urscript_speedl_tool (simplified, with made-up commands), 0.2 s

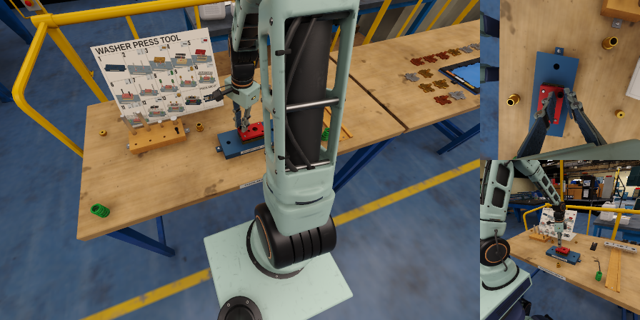R 5 538 494, -1 100 1, -71 -1 71, 22. Base. Camera 625, 0 85 53, 100 0 0

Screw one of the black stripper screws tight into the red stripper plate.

speedl(in_tool([-0.002, -0.002, -0.003, 0.03, -0.01, -2.03]), a=5)
rq_move(215)
set_base([0.000, 0.000, 0.00])
